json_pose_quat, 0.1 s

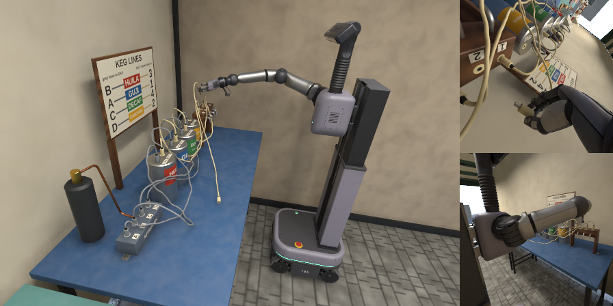R 774 -125 335, 94 -20 -26, 21 98 1, 9, tips 11 27 104, 20 49 106, 5 48 105, -8 36 47. Base. Camera 347 1298 726, 14 -87 -48, -98 -19 5
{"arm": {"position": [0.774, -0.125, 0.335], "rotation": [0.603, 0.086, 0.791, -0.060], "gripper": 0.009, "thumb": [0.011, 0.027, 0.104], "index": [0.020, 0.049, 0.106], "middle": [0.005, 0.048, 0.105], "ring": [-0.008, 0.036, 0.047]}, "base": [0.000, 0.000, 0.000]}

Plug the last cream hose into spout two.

{"arm": {"position": [0.768, -0.123, 0.295], "rotation": [0.648, 0.120, 0.752, -0.021], "gripper": 0.000, "thumb": [0.014, 0.044, 0.099], "index": [0.019, 0.041, 0.103], "middle": [0.004, 0.041, 0.102]}}
